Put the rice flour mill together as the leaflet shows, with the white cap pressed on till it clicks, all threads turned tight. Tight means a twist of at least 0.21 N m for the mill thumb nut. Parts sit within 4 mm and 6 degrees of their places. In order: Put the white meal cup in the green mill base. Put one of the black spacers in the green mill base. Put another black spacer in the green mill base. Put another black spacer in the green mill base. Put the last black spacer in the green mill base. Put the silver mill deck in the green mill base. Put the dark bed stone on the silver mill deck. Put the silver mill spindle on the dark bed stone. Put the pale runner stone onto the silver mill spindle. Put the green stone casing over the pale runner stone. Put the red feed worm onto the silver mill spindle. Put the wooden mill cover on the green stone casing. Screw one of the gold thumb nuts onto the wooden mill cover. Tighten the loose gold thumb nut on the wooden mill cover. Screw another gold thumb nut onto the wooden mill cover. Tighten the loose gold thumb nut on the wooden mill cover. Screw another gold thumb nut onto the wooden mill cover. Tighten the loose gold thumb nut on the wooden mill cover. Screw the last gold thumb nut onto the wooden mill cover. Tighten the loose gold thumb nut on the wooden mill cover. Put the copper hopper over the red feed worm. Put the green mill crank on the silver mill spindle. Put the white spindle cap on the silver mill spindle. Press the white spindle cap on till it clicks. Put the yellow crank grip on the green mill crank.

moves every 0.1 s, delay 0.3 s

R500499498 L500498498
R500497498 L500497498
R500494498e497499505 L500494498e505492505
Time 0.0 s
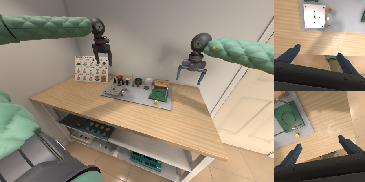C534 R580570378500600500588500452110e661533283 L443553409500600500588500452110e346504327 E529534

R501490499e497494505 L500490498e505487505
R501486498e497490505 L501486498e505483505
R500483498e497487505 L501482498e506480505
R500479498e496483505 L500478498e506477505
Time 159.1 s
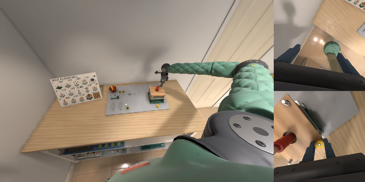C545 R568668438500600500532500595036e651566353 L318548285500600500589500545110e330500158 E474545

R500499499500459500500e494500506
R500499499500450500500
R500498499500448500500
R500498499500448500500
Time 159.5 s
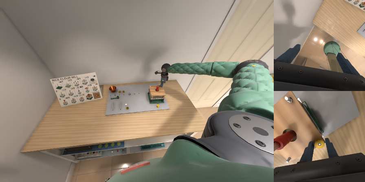C545 R568668438500600500510500600035e650566353 L318548285500600500589500545110e330500158 E474545

R500498499500449500500e495500505
R500499498500447500500
R500498499501448500500
R501498499501449500500
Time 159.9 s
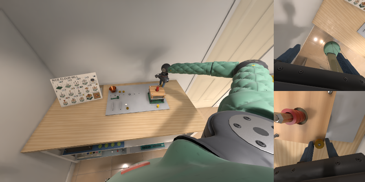C545 R568668438500600500436500577035e650566353 L318548285500600500589500545110e330500158 E474545

R501498499500449500500e495500505
R500499499500450500500
R500498499500448500500
R501498498500448500500
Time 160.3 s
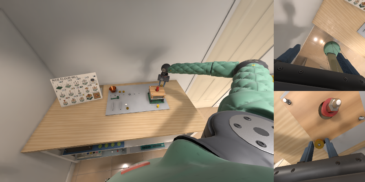C545 R568668438500600500400500509035e650566353 L318548285500600500589500545110e330500158 E474545

R500498499500448500500e495500505
R500499499500448500500
R500498499500448500500
R501499499500449500500e495500505
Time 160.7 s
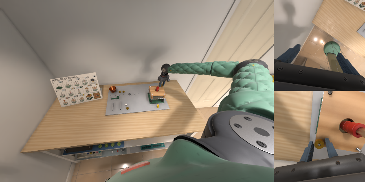C545 R568668438500600500422500437035e650566353 L318548285500600500589500545110e330500158 E474545

R501498499500449501500
R500498499500449500500
R500499499500448500500
R500499499500447500500e495501505
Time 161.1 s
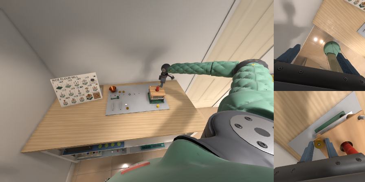C545 R568668438500600500490500401035e650565354 L318549285500600500589500545110e330500158 E474545

R501498499500448500500
R500498499500449500500
R500498499500449500500e495500505
R500498499500449500500
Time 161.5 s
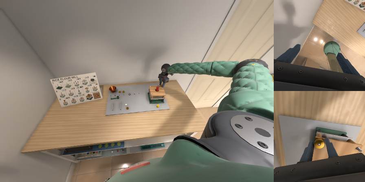C545 R568668438500600500564500423035e650565354 L318548285500600500589500545110e330500158 E474545

R500498499500447500500
R500499499500449500500e495501505
R500499499500453501500
R500498499500470501500
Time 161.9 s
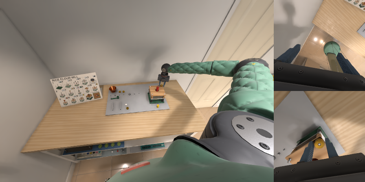C545 R568668438500600500600500491035e650565354 L318548285500600500589500545110e330500158 E474545

hold
hold
R500499499501500500465
hold
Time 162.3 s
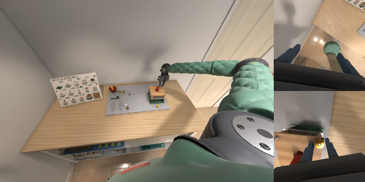C545 R568668438499600500589501545035e650564354 L318548285500600500589500545110e330500158 E474545

hold
hold
R500498498500504500500
R500498498500523500500
